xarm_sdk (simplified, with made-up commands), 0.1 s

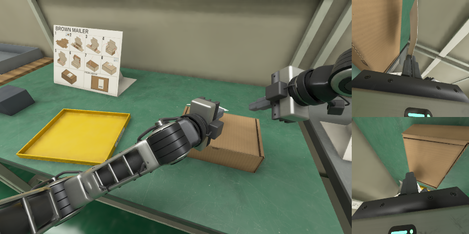R 503 -127 183, 51 40 -76, -83 -3 -56, 0. L 471 -32 170, 84 -46 -28, 29 -6 96, 0. Base. Head 12 41. Camera 122 17 447, 74 15 -66, 20 -98 0
right.set_servo_cartesian([503.3, -127.4, 182.7, -143.6, 18.7, -74.8])
right.set_gripper_position(0)
left.set_servo_cartesian([470.7, -32.2, 170.4, 106.5, 4.9, 63.0])
left.set_gripper_position(0)
base.move(0.0, 0.0, 0.0)
head.move(11.5, 41.3)

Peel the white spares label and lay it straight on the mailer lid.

right.set_servo_cartesian([490.8, -132.6, 181.7, -135.3, 17.2, -74.3])
left.set_servo_cartesian([476.3, -27.5, 172.3, 106.2, 7.3, 53.5])
